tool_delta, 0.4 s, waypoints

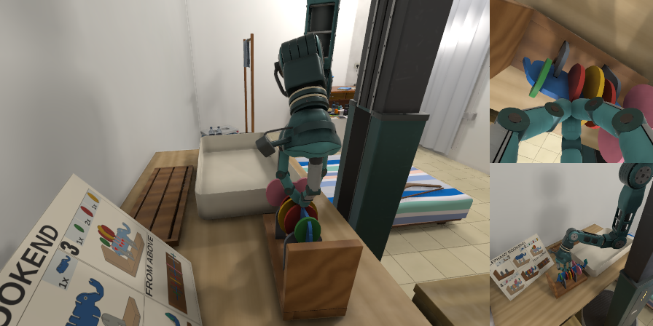R 101 231 344, 1 100 0, -7 0 100, 0, tips 0 -8 153, 7 4 152, -7 4 153. Base. Camera 404, -1 42 91, 100 2 0

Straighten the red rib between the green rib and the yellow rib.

R500496517500500500500t500512494i487492492m515491490 B500500500
